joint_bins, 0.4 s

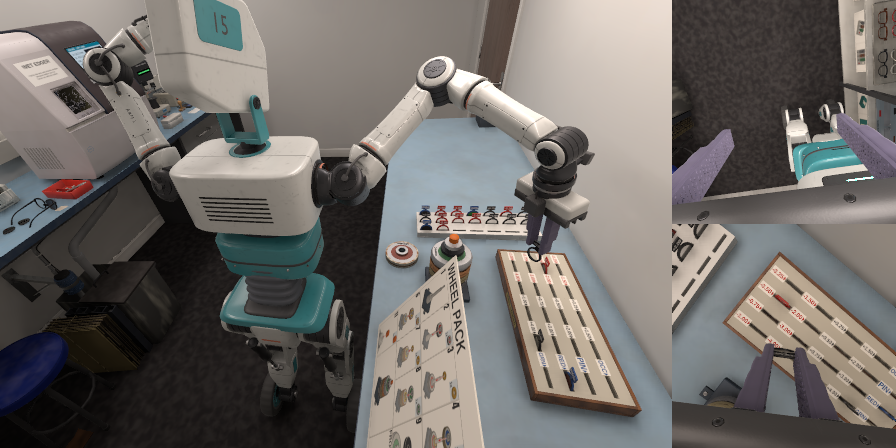R joints 134 35 71 102 68 74 97, 37 -680 166, 11 -16 -98, -86 -51 -1, 25. L joints 161 28 -118 84 149 -109 50, 335 163 433, 0 0 -100, 0 -100 0, 128. Torso joints 389. Base. Camera -566 -377 700, 75 22 -62, 20 -97 -11

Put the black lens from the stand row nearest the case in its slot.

131 175 111 90 141 127 190 0 128 128 128 128 128 128 128 255 128 128 128 128
